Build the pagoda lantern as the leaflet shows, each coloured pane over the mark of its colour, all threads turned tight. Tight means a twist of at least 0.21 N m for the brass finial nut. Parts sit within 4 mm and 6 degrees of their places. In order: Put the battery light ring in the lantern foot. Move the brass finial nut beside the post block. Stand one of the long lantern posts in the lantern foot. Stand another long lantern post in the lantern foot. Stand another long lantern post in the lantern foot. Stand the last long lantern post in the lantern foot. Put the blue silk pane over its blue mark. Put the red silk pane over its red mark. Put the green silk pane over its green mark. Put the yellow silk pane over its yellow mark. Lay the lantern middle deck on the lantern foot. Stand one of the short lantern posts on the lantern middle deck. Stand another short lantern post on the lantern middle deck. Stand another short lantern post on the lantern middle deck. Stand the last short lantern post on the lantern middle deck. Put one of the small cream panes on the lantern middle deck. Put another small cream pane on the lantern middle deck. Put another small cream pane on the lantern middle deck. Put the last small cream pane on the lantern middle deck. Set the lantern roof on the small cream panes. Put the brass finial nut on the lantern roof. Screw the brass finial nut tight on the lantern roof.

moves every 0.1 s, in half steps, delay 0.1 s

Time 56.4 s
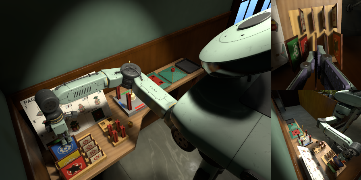C541 R419673369499600500549500413003e492627420

R574456540500534500500e567470540
R584470550499536497500e582476547
R587476557499536497500e588480543
R585478560499536497500e590488540
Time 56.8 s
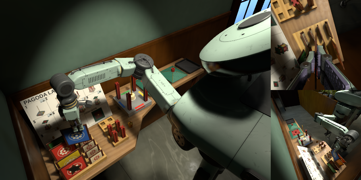C541 R435664379499600500524500403003e506620428

R582478565499536497500e595490536
R581478572499536497500e598490531
R576478576501536498500e598492524
R571478580501538498500e599492517
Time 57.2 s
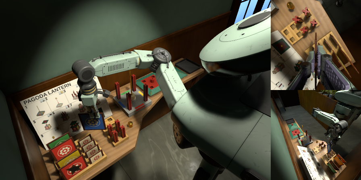C541 R452659393499600500497500400003e527617436

R566478584499538497500e593494512
R560476587498538499500e586494505
R555476591500538500500
R548478592501536498500
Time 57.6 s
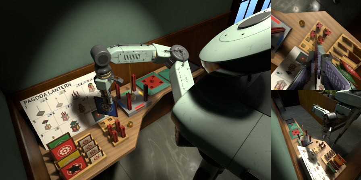C541 R466653412499600499469499405003e547616439

R543478596501536498500
R538478600501536498500e546492493
R532478598501536498500e536488491
R527478603501536498500e523488493
